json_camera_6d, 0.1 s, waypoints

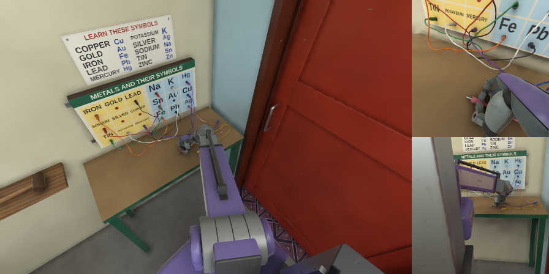R -140 83 1073, -31 83 47, -60 -55 59, 0, tips 18 37 105, 21 56 103, 7 31 73, -8 28 65, -17 31 57. Base. Camera 854, 0 -67 -74
{"arm": {"position": [-0.140, 0.083, 1.073], "rotation": [-0.741, 0.100, -0.664, -0.598, -0.548, 0.585], "gripper": 0.000, "thumb": [0.018, 0.037, 0.105], "index": [0.021, 0.056, 0.103], "middle": [0.007, 0.031, 0.073], "ring": [-0.008, 0.028, 0.065], "little": [-0.017, 0.031, 0.057]}, "base": [0.000, 0.000, 0.000]}

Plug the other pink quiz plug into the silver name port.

{"arm": {"position": [-0.171, 0.064, 1.046], "rotation": [-0.729, 0.102, -0.676, -0.612, -0.539, 0.579], "gripper": 0.000, "thumb": [0.018, 0.041, 0.101], "index": [0.020, 0.051, 0.100], "middle": [0.007, 0.032, 0.071], "ring": [-0.008, 0.029, 0.062], "little": [-0.016, 0.031, 0.058]}, "base": [0.000, 0.000, 0.000]}
